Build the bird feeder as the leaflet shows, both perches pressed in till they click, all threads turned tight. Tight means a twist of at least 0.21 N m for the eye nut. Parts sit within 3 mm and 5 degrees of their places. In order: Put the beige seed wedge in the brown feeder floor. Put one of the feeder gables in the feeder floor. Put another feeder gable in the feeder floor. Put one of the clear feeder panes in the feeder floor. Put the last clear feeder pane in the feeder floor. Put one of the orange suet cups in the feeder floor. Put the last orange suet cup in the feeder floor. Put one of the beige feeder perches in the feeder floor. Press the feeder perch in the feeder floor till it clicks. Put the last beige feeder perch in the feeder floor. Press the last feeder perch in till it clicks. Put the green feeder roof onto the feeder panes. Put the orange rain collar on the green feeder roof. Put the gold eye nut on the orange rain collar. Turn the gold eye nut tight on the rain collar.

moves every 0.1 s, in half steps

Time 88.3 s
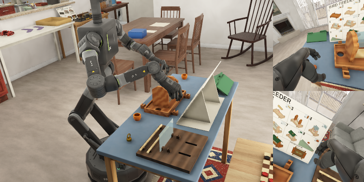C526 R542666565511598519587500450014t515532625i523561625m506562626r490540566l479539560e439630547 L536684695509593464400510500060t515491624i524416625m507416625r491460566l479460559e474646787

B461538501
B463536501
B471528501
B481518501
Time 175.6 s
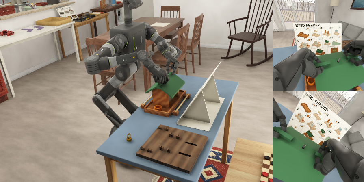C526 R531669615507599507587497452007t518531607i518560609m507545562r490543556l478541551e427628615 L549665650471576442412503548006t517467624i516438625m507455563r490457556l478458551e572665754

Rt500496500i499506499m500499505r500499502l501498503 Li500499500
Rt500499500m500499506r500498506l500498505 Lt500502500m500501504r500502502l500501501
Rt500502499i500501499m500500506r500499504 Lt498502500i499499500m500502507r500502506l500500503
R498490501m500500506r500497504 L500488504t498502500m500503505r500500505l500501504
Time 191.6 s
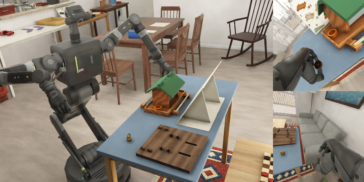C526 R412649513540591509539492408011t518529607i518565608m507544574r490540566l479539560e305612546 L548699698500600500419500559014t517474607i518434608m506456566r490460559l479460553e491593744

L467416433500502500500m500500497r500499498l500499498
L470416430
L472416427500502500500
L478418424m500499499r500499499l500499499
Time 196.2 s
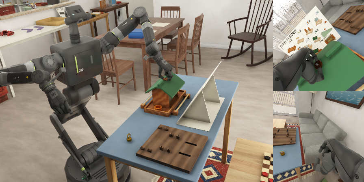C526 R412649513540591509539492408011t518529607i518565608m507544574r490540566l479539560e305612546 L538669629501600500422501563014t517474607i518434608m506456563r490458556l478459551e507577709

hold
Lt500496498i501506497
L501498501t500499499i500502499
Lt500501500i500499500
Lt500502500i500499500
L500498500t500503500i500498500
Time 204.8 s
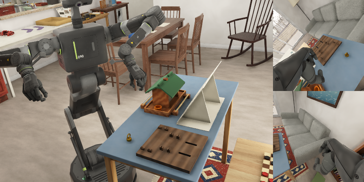C526 R388627506541591499514492401011t518529607i518565608m507544574r490540566l479539560e294595566 L492651564500600500438500578024t516480607i517426608m506456574r490460566l479461559e527567634

E518553
E513540
hold
hold
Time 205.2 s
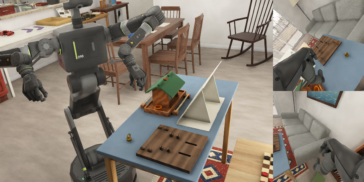C526 R388627506541591499514492401011t518529607i518565608m507544574r490540566l479539560e294595566 L492651564500600500438500578024t516480607i517426608m506456574r490460566l479461559e527567634

hold
hold
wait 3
L508496503
L524488505498496499500
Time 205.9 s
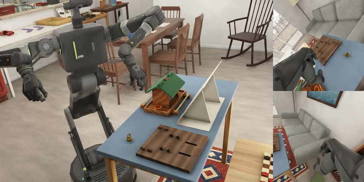C526 R388627506541591499514492401011t518529607i518565608m507544574r490540566l479539560e294595566 L492650564500600500438500578024t516480607i517426608m506456574r490460566l479461559e527567634

L547474510497490498500
L571460517494486498500e513476557
L590450526491482499500e515468578
L600440536490480500500e515470595
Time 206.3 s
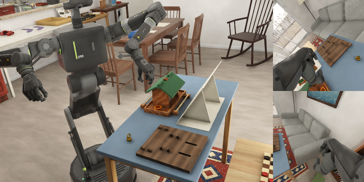C526 R388627506541591499514492401011t518529607i518565608m507544574r490540566l479539560e294595566 L507642567502600496430504572024t516480607i517426608m506456574r490460566l479461559e529563644

L607432546488476503500e515478612
L610428556485474507500e513488625
L606430562481474509500e509502630
L598436566478476514500e506518635
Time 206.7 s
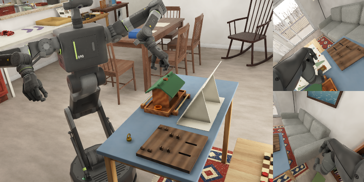C526 R388627506541591499514492401011t518529607i518565608m507544574r490540566l479539560e294595566 L528629577498599485419508558024t516480607i517426608m506456574r490460566l479461559e532560668

L582442564475480517500e501534632
L565452560473482520500e498552622
L547462551471486523500e496566608
L532472541471492523500e496578591
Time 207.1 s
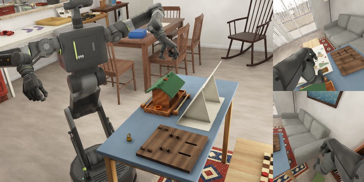C526 R388626506541591499514492401011t518529607i518565608m507544574r490540566l479539560e294595566 L539620587486593465412505548024t516480607i517426608m506456574r490460566l479461559e532570692

L518478526471496523500e495578571
L509482514472500522500e495578551
L501486506474502518500e496574536
L496488499478504516500e497564525
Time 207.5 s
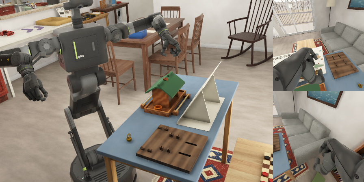C526 R388626506541591499514492401011t518529607i518565608m507544574r490540566l479539560e294595566 L540616589474582449412501547024t516480607i517426608m506456574r490460566l479461559e532586704

L492490497483504513500
L495492496489502509500
L497496498
L500498497497500500500
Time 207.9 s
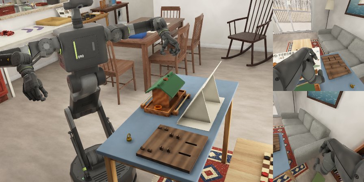C526 R388626506541591498514492401011t518529607i518565608m507544574r490540566l479539560e294595566 L539615589469577444412500548024t516480607i517426608m506456574r490460566l479461559e531593706

hold
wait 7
Li500500501
Lt501503506i500494508m500500508
Lt502512514i501483516m499494527
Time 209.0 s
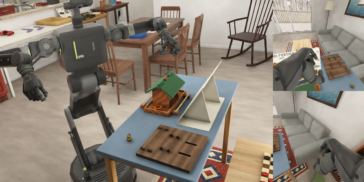C526 R388626506541591499514492401011t518529607i518565608m507544574r490540566l479539560e294595566 L539615589469577444412500548027t517482610i516422613m506457579r490460566l479461559e531593706

Lt500524516i503474515m499468546
Lt500527510i504475507m500446541
Lt500519503i503488501m501450522
Lt498508499i505496499m501466504
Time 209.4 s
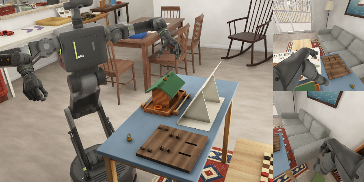C526 R388626506541591499514492401011t518529607i518565608m507544574r490540566l479539560e294595566 L539615589469577444412500548095t517510624i520395624m506405626r490460566l479461559e531593706

Lt498503499m501484500
hold
hold
L501504498496496502500t500491502i500509502m500506500
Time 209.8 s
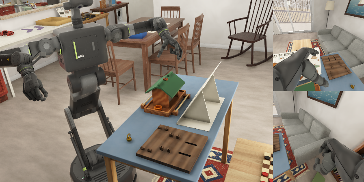C526 R388626506541591499514492401011t518529607i518565608m507544574r490540566l479539560e294595566 L539615589469577444412500548096t515512623i524395624m506394626r490460566l479461559e531593706

L501512498492490501500t500485502i500515502m500512500
L502522497486480502500t500485501i500515501m500511500
L504528495482474501500t500489500i500511500m500511500
L503534492479470502500t500491500i500510500m500512500e495550504
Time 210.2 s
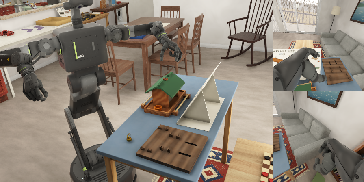C526 R388626506541591499514492401011t518529607i518565608m507544574r490540566l479539560e294595566 L540619588477570432407503536069t515495625i524413626m506408626r490460566l479461559e531601706

L503536492479468502500t500489500i500511500m500512500
L503536492478466504500t500488500i500511500m500512500
L505536494476466502500t500490500i500504500m500512500
L501536491476466502500t500498500i500505500m500505500e494582478
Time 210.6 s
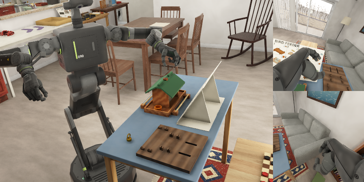C526 R388626506541591499514492401011t518529607i518565608m507544574r490540566l479539560e294595566 L541626586492558419401505513043t515482625i524423626m506424626r490460566l479461559e530609706

L499540487476466502500t500498500m500505500e486612465
L493548480479466502500t500499499m500502499
L482558470483466500500t500493499i499504499m500504499r500500498l500500499
L463564456494474498500t500499500i500501500m500501500r500499500l500500501
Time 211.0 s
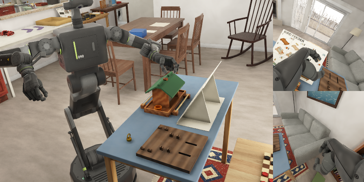C526 R388626506541591498514492401011t518529607i518565608m507544574r490540566l479539560e294595566 L539636581511547412401504490036t516479624i523428625m506427625r490460565l478461559e525634696

L445566443508486496500t499500500r500500501
L434558437522502494500r500500501l500500501e475568405
L433546439529512494500e488536415
L437538444534518495500
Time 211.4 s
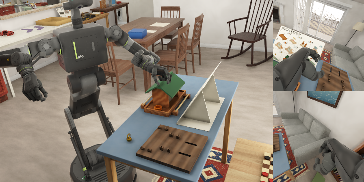C526 R388626506541591499514492401011t518529607i518565608m507544574r490540566l479539560e294595566 L527647570512558420401510492038t515480624i524427626m506427625r490460566l478461560e520649678

L437536447535522496500
L439536448536522494500
L439534448536522494500
L439534448534522495500e487504419
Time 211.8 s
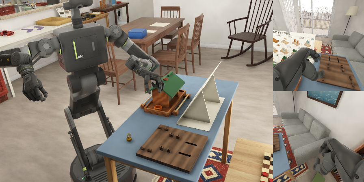C526 R388627506541591499514492401011t518529607i518565608m507544574r490540566l479539560e294595566 L514654560504576435401514510038t515480624i524427626m506427625r490460566l478461560e517653663

L437534447534522495500e487498419
L438534450534520495500
L439532448535522496500
L439534448535522496500
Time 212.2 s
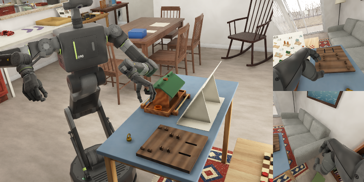C526 R388627506541591499514492401011t518529607i518565608m507544574r490540566l479539560e294595566 L503661552500587451404513525038t515480624i524427626m506427625r490460566l478461560e513652646

L439534448535522496500
L436536449534520495500e466486418
L436536449532520496500
L439538448532520496500
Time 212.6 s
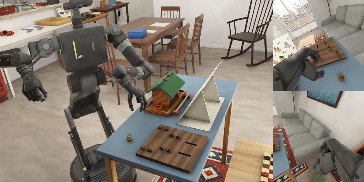C526 R388627506541591499514492401011t518529607i518565608m507544574r490540566l479539560e294595566 L488670541497597476410508542038t515480624i524427626m506427625r490460566l478461560e506650630

L439546448532522496500
L439560451532520496500
L446574456528518496500
L462586470520512497500e456502468
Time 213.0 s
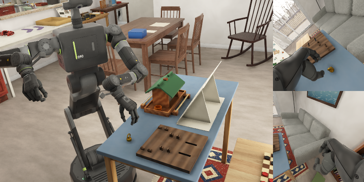C526 R388627506541591499514492401011t518529607i518565608m507544574r490540566l479539560e294595566 L477683532499600498416500555038t515480624i524427626m506427625r490460566l478461560e495648617

L482592487e470512490
L496578499503502500500
L500554503
L502526501
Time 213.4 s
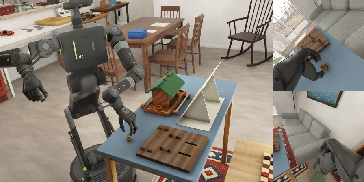C526 R388627506541591499514492401011t518529607i518565608m507544574r490540566l479539560e294595566 L475697531499600501417499556038t515480624i524427626m506427625r490460566l478461560e491650617

L500510503
hold
hold
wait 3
L503496502
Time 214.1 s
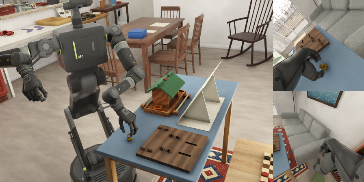C526 R388627506541591499514492401011t518529607i518565608m507544574r490540566l479539560e294595566 L475697531499600500417499556038t515480624i524427626m506427625r490460566l478461560e490651617

hold
hold
L500498503
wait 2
L500512503500498500500
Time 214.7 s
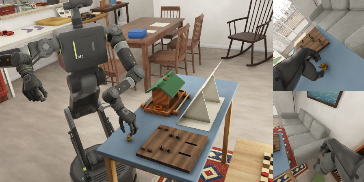C526 R388627506541591499514492401011t518529607i518565608m507544574r490540566l479539560e294595566 L475697531499600500417499556038t515480624i524427626m506427625r490460566l478461560e490651617

L500528503498496499500
L500540503
L500544503t500497500i500504500m500503500
L500538503500498500500t500495500i500506500m500505500
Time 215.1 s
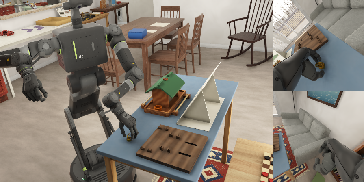C526 R388627506541591499514492401011t518529607i518565608m507544574r490540566l479539560e294595566 L475705532500600500416500555035t515479624i524429626m506428625r490460566l478461560e488653618

L500526503i500506500m500505500
L502512501t500496500i500506500m500505500
Lt500496500i500506500m500505500
Lt500496500i500507500m500505500
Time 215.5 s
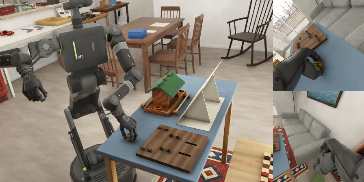C526 R388627506541591499514492401011t518529607i518565608m507544574r490540566l479539560e294595566 L475708531500600500416500554023t515474624i524436626m506435625r490460566l478461560e487654618

Lt500496500i500505500m500505500
Lt500501500i500501499m500503500
Lt501493498i499505498m500503498r500500499l501500499
Lt502486496i498508497m500505497r500500497l501500497
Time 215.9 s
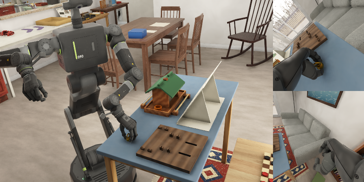C526 R388627506541591499514492401011t518529607i518565608m507544574r490540566l479539560e294595566 L475708532500600500416500554021t515474624i524438625m506437625r490460565l479461559e487654618

Lt502480494i498510497m499507496
Lt502482495r500500497l501500497
Lr500500497l501499497
hold
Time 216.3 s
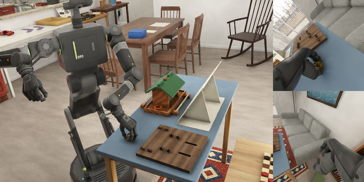C526 R388627506541591499514492401011t518529607i518565608m507544574r490540566l479539560e294595566 L475708532500600500416500554019t515472624i524439625m506437625r490460561l479460555e487654618

L502490504r500500497l500500498
L506476509r500499497l500500498
L520460524500496500500
L541450545500490500500r500499498l500499498e548498530
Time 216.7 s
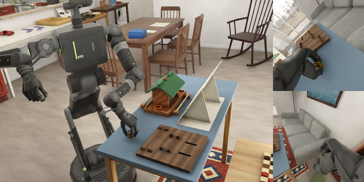C526 R388627506541591499514492401011t518529607i518565608m507544574r490540566l479539560e294595566 L478703534500600500415500553019t515472624i524439625m506437625r490459558l479460553e489654620

L559444565500486500500e561498542
L567438574500482500500e564496549
L568432577500480500500m500507498r500499498l500499499e558494550
L566428575502480501500e553490546
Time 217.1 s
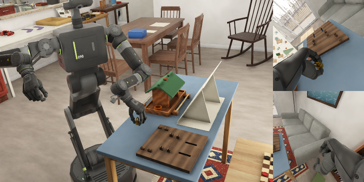C526 R388626506541591499514492401011t518529607i518565608m507544574r490540566l479539560e294595566 L489692546500600499410501544019t515472624i524439625m506437625r490459557l478459552e501653629

L566424573502478501500e548486543
L563422573500476500500r499498499l500499499e546482539
L562422575500476500500e550474536
L559424575500476500500e588422532
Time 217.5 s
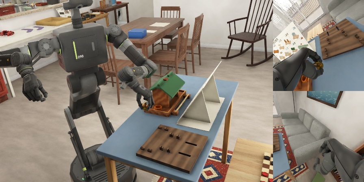C526 R388627506541591499514492401011t518529607i518565608m507544574r490540566l479539560e294595566 L503676562500600499404500528019t515472624i524439625m506437625r490457555l478458551e511650637

L561424579502476501500e615368532
L561430586503474500500e612348540
L559436592502472501500e584368554
L555442597502472501500e563390566
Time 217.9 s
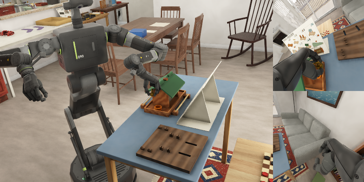C526 R388627506541591499514492401011t518529607i518565608m507544574r490540566l479539560e294595566 L514663579501600499401501511019t515472624i524439625m506437625r490457555l478458551e531625645

L554446599502474501500e548406577
L552454602502476501500e535414585
L552462605502476501500e525422595
L552470609502474501500e516440608
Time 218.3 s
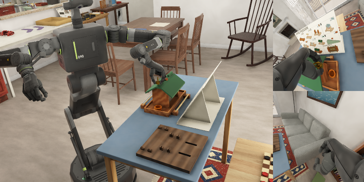C526 R388627506541591499514492401011t518529607i518565608m507544574r490540566l479539560e294595566 L524655598501600499400501494019t515472624i524439625m506437625r490457555l478458551e539608662

L550478611502476501500e502462610
L549484610502478501500e493474619
L549494610502478501500e483478619
L547504606500480500500e474478617
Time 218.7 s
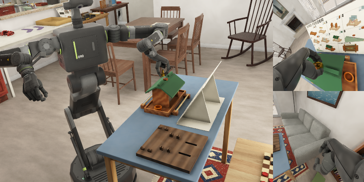C526 R388626506541591499514492401011t518529607i518565608m507544574r490540566l479539560e294595566 L534653620500600500402500479019t515472624i524439625m506437625r490457555l478458551e538602685

L536514583500486500500e474482590
L522524551500492500500e481490553
L509524521502496501500t501483495m500507497
hold
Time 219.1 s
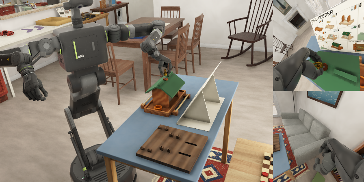C526 R388626507541591498514492401011t518529607i518565608m507544574r490540566l479539560e294595566 L538657630500600500404500474019t514472624i524439625m506437625r490457555l478458551e535599698

hold
hold
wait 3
L501500498
L501500496
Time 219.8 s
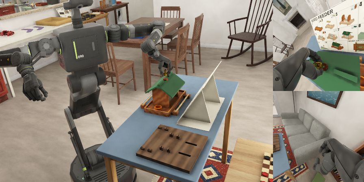C526 R388626506541591499514492401011t518529607i518565608m507544574r490540566l479539560e294595566 L538657629500600500404500474019t514472624i524439625m506437625r490457555l478458551e535599698

hold
hold
hold
L500502497
hold
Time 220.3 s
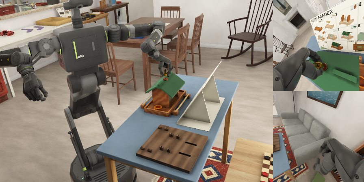C526 R388626506541591499514492401011t518529607i518565608m507544574r490540566l479539560e294595566 L538658629500600500404500473019t514472624i524439625m506437625r490457555l478458551e535600697

L500502497
hold
hold
Lt503483495
hold
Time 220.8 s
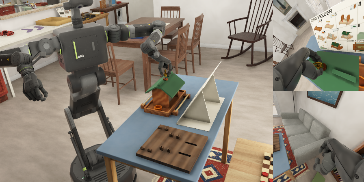C526 R388626506541591499514492401011t518529607i518565608m507544574r490540566l479539560e294595566 L538658629500600500404500474019t514472624i524439625m506437625r490457555l478458551e535600697

hold
L501500498
L501502498
L500506500
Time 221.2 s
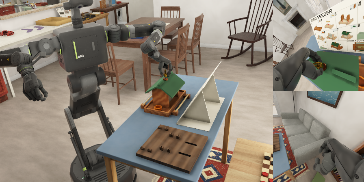C526 R388626506541591499514492401011t518529607i518565608m507544574r490540566l479539560e294595566 L538659629500600500404500474019t514472624i524439625m506437625r490457555l478458551e535600697

L500510500
L500512500
L501510498
L501510498
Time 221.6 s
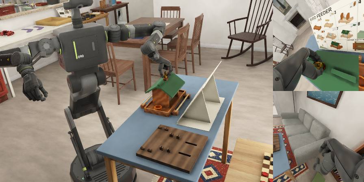C526 R388626506541591499514492401011t518529607i518565608m507544574r490540566l479539560e294595566 L538661629500600500404500474019t514472624i524439625m506437625r490457555l478458551e535600696

L500508500
hold
L500498500
hold
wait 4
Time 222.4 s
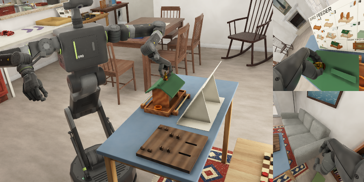C526 R388626506541591499514492401011t518529607i518565608m507544574r490540566l479539560e294595566 L538661629500600500404500474019t514472624i524439625m506437625r490457555l478458551e535600696

L501500498500508500500t503484496i499508498m500508497
L500502497500542500500t503486496i499507498m500507497
L498502499500580500500t503487497
L498502499500602500500i498506498m500506498
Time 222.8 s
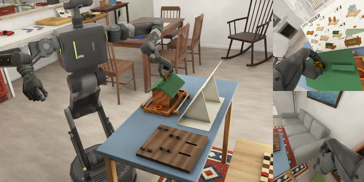C526 R388626506541591499514492401011t518529607i518565608m507544574r490540566l479539560e294595566 L538662629500600500400500507019t516472624i524439626m506437625r490457555l478458551e532598703

L498502499500606500500t501488497
L498502499499608502500m500505498
L497502500499608502500i499506498
L497502500499606502500
